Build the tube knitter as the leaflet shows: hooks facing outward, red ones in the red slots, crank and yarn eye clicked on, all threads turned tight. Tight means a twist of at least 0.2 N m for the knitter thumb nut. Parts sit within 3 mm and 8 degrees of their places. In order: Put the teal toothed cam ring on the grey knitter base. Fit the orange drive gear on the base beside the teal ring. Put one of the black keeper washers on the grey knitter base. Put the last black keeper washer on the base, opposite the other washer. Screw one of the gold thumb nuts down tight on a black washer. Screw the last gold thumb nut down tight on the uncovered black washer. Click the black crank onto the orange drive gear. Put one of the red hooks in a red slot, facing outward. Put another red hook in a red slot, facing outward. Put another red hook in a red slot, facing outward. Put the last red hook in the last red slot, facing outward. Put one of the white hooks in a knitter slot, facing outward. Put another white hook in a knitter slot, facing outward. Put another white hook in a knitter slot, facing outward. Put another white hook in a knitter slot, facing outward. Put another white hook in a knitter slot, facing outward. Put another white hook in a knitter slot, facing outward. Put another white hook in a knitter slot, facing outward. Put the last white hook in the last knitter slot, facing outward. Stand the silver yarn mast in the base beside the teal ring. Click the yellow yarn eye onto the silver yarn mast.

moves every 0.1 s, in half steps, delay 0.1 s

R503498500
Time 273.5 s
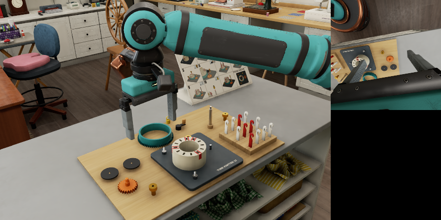C528 R490592403500600500422500438110

R503500508
R503504524500502500500
R504522554500504500500
R503548588500508500500
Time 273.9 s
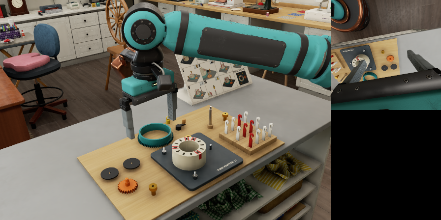C528 R490594408500600500421500439110

R504572617500510500500
R505584632500512500500
R505590637502512501500
R504592639502512501500
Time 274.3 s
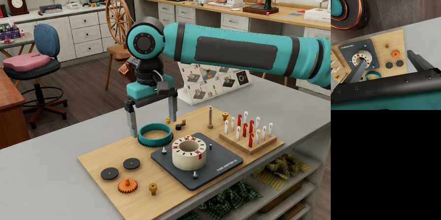C528 R490609429500600499417500444110

R502594640502512501500
R504594641502512501500
R504594641502512501500
R505594640502512501500
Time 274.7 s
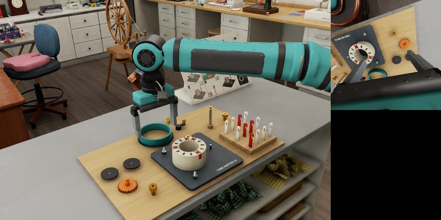C528 R490624452500600499413500450110

R504594639502512501500
R502594640502512501500
R502594637503512500500
R503588633503512500500
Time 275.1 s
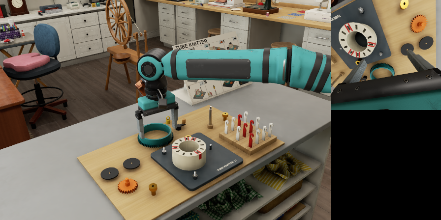C528 R490638472500600499411499455110

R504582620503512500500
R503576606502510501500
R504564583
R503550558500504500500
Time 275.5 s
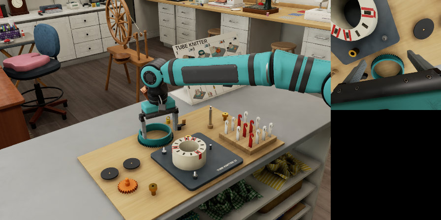C528 R491653492500600499408500461110

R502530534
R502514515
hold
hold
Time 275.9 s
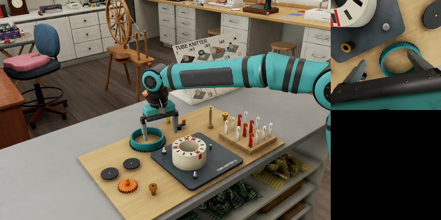C528 R491656495500600499408500462110

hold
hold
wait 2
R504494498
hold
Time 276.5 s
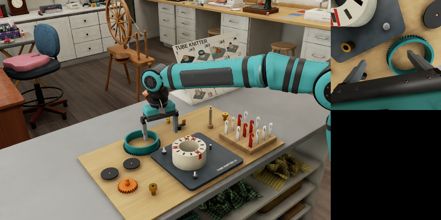C528 R491656495500600499408500462110

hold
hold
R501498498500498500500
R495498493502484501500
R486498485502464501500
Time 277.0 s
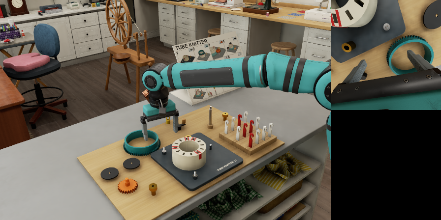C528 R491656494500600500408500460110

R474498472502436501500
R466500465500418500500
R468500467500422500500
R477500475500442500500
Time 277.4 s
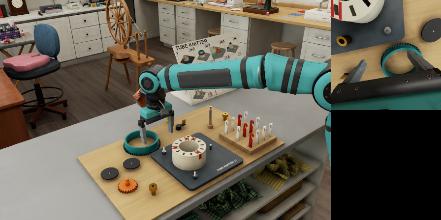C528 R486656490500600500427500431110

R489498485500468500500
hold
R500498497499496502500
hold
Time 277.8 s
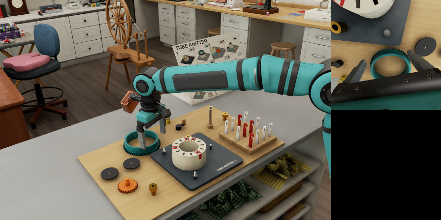C528 R484656488500600500442500418110

hold
R503496500500500500500
R503506500
R503524500
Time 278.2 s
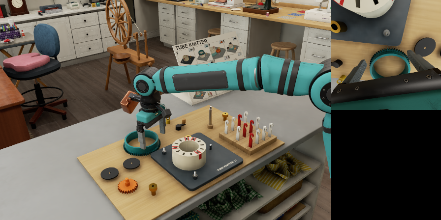C528 R484657488500600500442500418110

R503542500
R503552500
R503546500
R503530500
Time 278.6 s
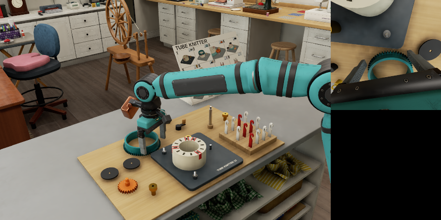C528 R484665488500600500442500418110

R503514500500500500495
hold
R503498500500500500495
hold
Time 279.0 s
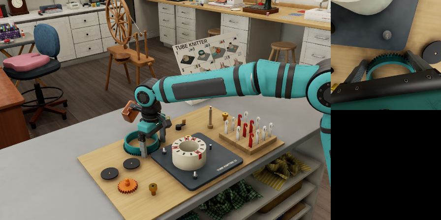C528 R484666488500600500442500418102

R503496500500500500495
hold
R503488500
R504472498
R514444496502490501500
R529412491502474501500
